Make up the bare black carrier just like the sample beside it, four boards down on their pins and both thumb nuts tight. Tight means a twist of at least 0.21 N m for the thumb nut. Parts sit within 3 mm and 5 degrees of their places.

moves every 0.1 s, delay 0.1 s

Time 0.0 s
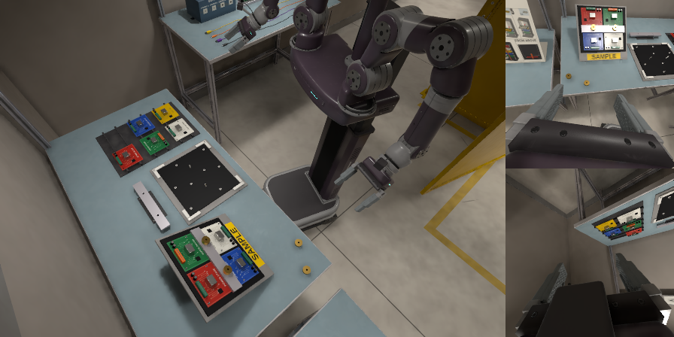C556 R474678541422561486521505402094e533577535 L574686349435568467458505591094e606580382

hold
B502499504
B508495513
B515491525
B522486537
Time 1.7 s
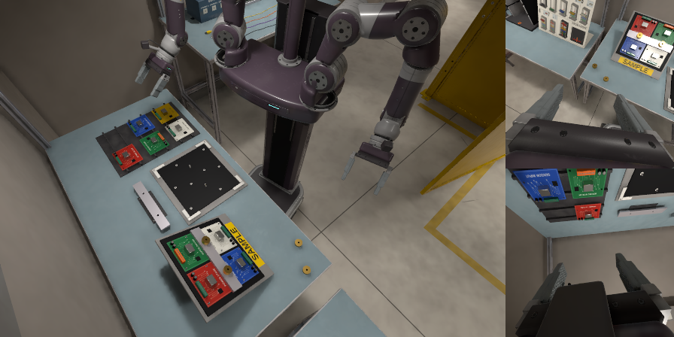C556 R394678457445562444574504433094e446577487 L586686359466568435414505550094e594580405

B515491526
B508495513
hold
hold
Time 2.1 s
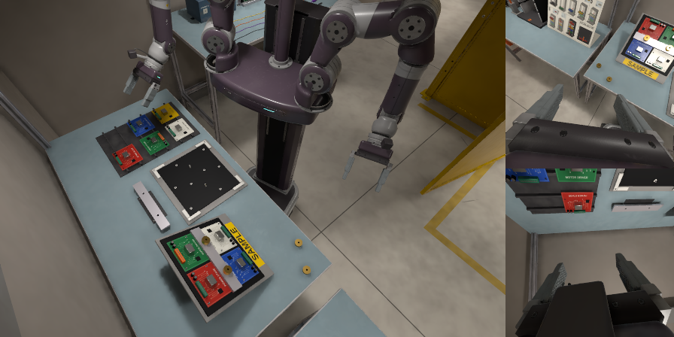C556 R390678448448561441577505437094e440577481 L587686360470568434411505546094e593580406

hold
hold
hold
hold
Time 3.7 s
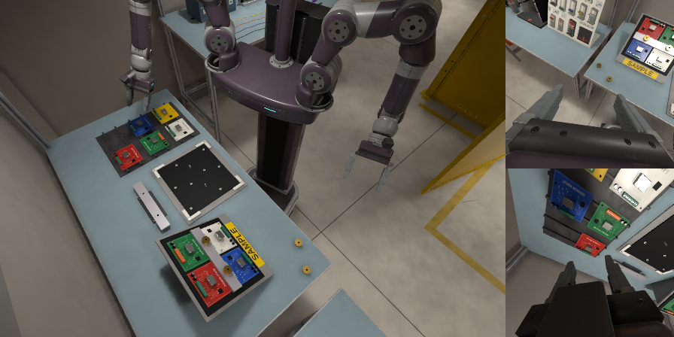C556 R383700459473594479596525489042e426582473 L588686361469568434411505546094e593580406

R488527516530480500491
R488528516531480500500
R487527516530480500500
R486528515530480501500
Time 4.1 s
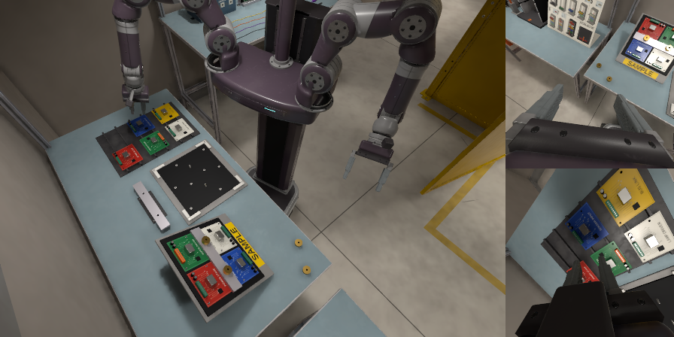C556 R378711465475596510594522524033e417589465 L588686361469568434411505546094e593580406

R486528514529481502500
R487527513527482502500
R489524511523484503500
R493520508516489502500
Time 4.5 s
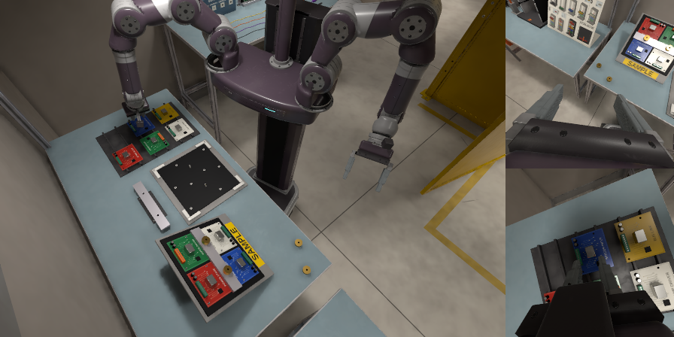C556 R371725471465583543581504558033e409610452 L588686361469568434411505546094e593580406

R497514505509494501500
R499507503504497501500
hold
hold
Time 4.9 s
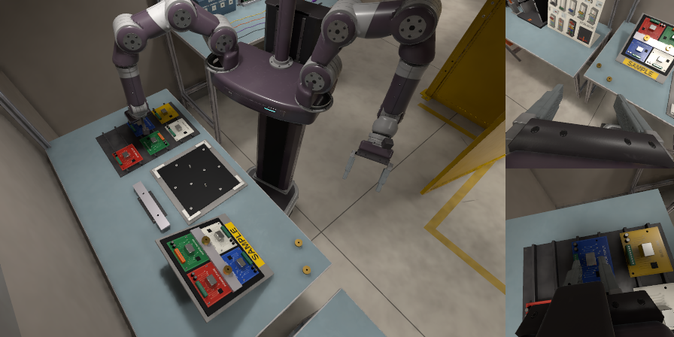C556 R370729472462579548578500563033e408616450 L588686361469568434411505546094e593580406

hold
R501500500
hold
R498502503
R495506507500500501500
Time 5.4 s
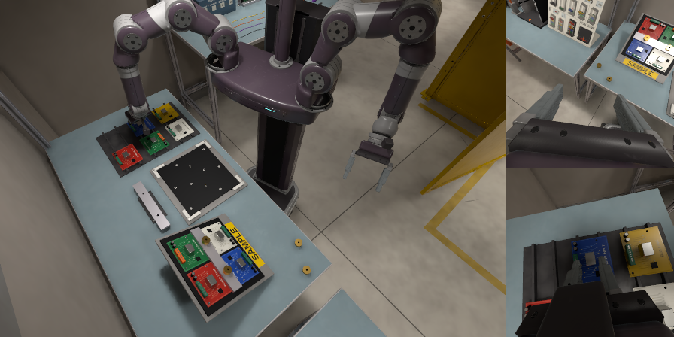C556 R370729472461579547578500563033e408616450 L588686361469568434411505546094e593580406

R493513509
R492520510
R493520508
R497516505
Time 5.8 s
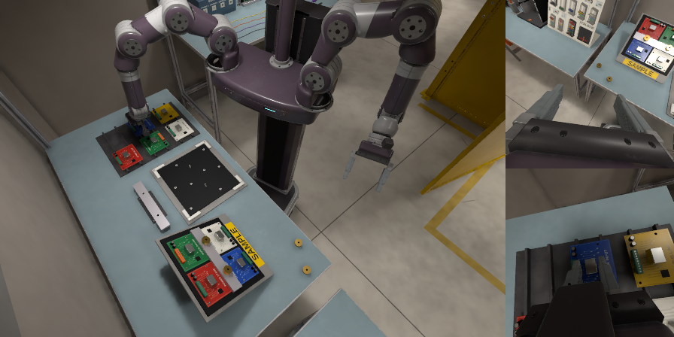C556 R366737477461579548578500563033e405624454 L588686361469568434411505546094e593580406

R499510502
hold
hold
R501499500
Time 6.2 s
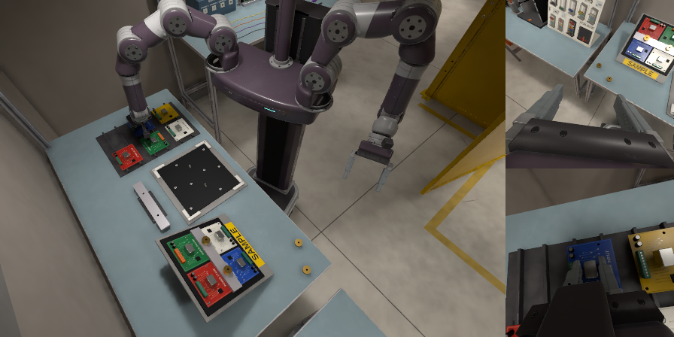C556 R366739477461579548578500563033e405627454 L588686361469568434411505546094e593580406

hold
R500499500500500500479
hold
hold
hold
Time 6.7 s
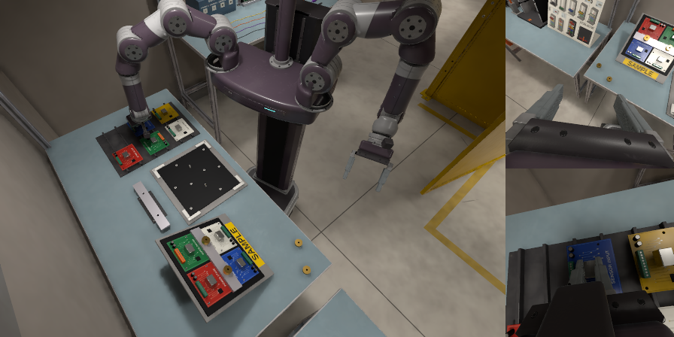C556 R366739477461579548578500563021e405627454 L588686361469568434411505546094e593580406

R501495498500499500500
R501486494500496500500
R502479483500488500500
R503476468500477500500
R507478457500469500500
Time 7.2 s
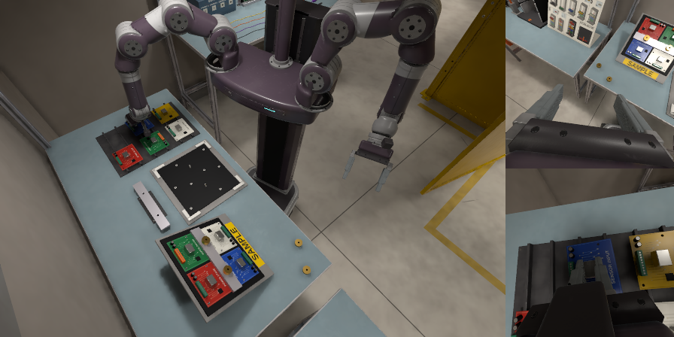C556 R366734473457579544571501570021e407621452 L588686361469568434411505546094e593580406

R511483451500464500500e523482490
R515488450500461500500e523487493
R518492452499461499500e520490497
R522494454499461499500
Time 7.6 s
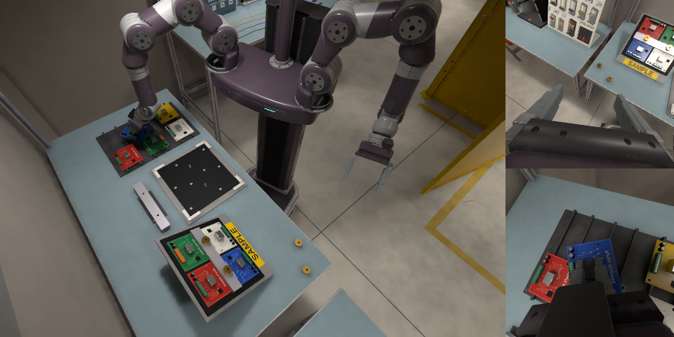C556 R371726452440578517527500596021e416613447 L588686360469568434411505546094e593580406

R527495455499460499500
R531496458499460499500
R535498460499460499500
R540499462499460499500
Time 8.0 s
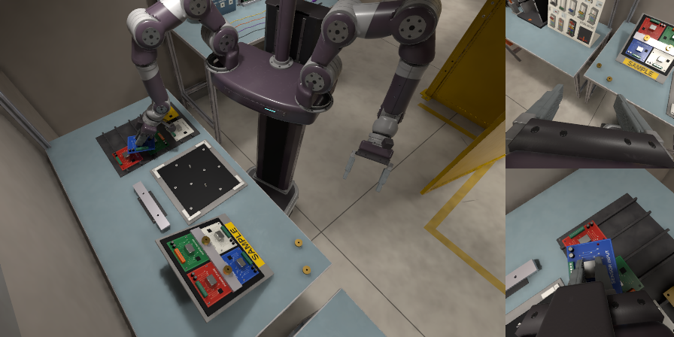C556 R382724432441579481469499595021e423610447 L588686361469568434411505546094e593580406

R544500465499460499500
R548501468499460499500
R551502471499461499500
R555502475499461499500
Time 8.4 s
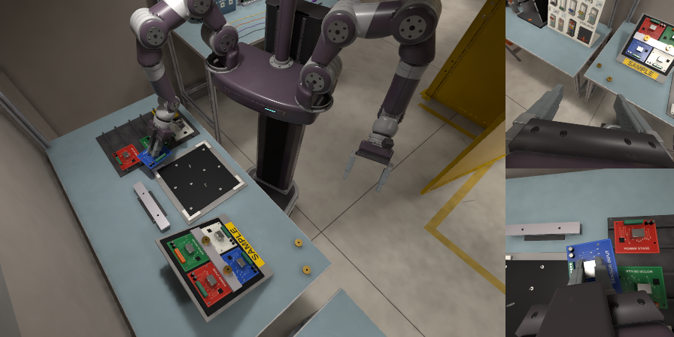C556 R401724416462579452421499561021e426609446 L588686361469568434411505546094e593580406

R559503477499460499500
R561505481499461499500
R562506485499462499500
R562507488499464499500
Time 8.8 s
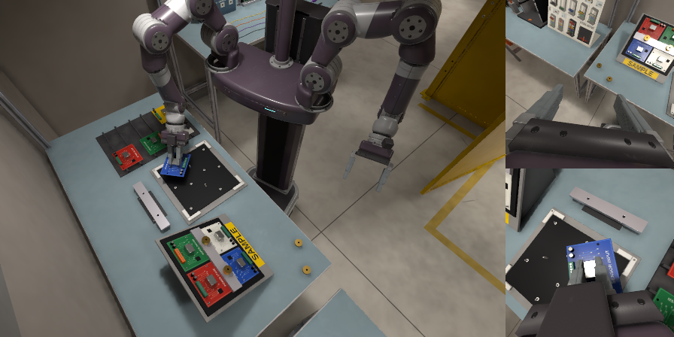C556 R427726406495580440400499507021e429611440 L588686361469568434411505546094e593580406

R562508492500465499500
R558510494500468499500
R553513497499472499500
R541513499499478499500
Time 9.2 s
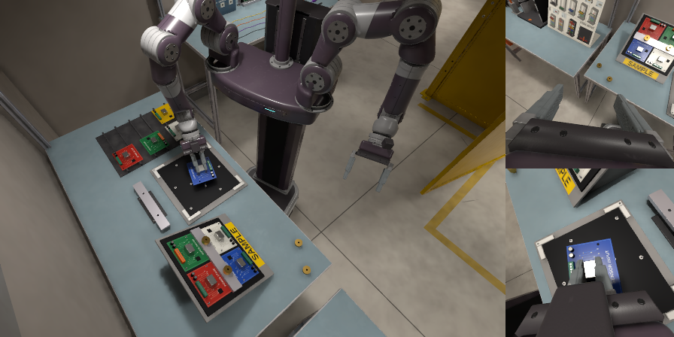C556 R456731401528580447412499452021e439617428 L588686360469568434411505546094e593580406

R525512500500487499500
R512510501500493499500
R504506501
R500502501
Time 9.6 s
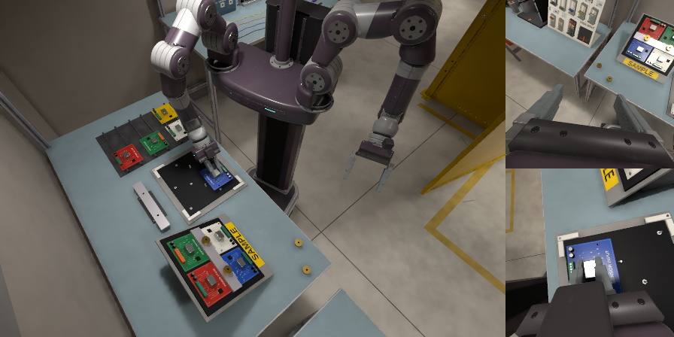C556 R466736400539579453422500437021e442622424 L588686360469568434411505546094e593580406

hold
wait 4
R499499501
hold
hold
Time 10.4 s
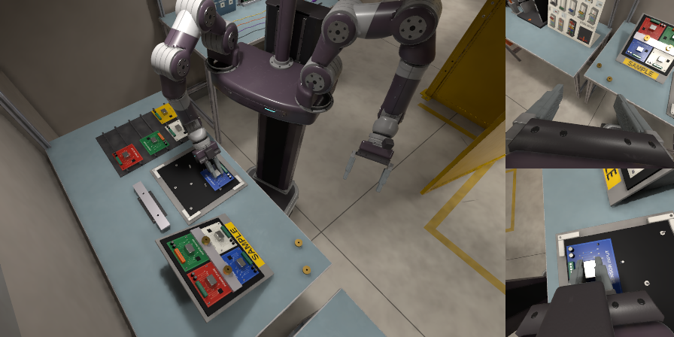C556 R466736400538579453422500437021e442622424 L588686360469568434411505546094e593580406

hold
R500501500
R501503499499500500500
R501504498
R500504499499500500500
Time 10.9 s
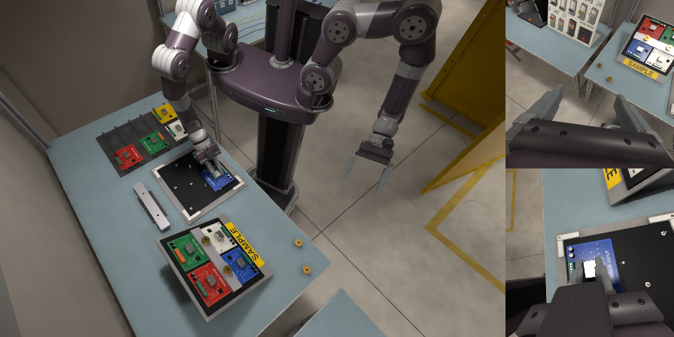C556 R467737400538579452422500437021e442623424 L588686360469568434411505546094e593580406

R500504500
R500504501
R500503501
R499503501
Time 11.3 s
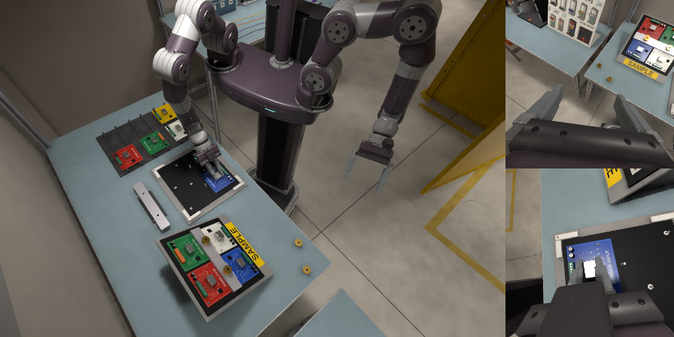C556 R467739399538579452422499437021e442625424 L588686360469568434411505546094e593580406

R499503501
R499503501
hold
hold
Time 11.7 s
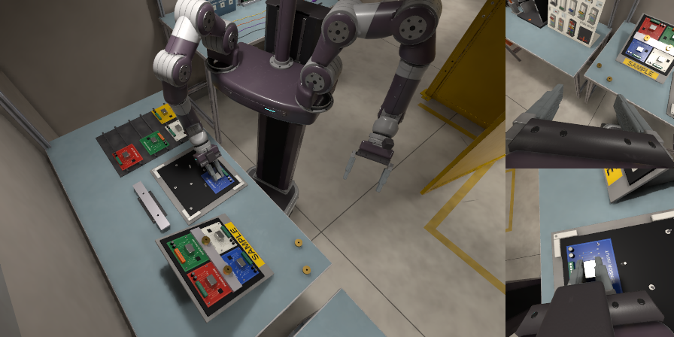C556 R467741399538579451422499437021e442627424 L588686360469568434411504546094e593580406

hold
R499499501
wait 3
R500500501500500500511
hold
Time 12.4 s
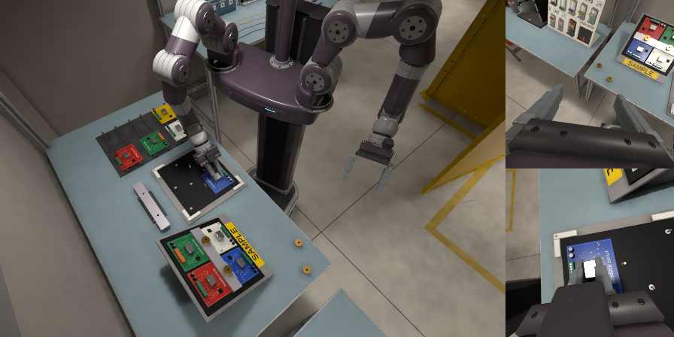C556 R467740399539579452422499437022e442626424 L588686360469568434411504546094e593580406

hold
hold
R499496501
R498487501500501500500
R491480499500506500500
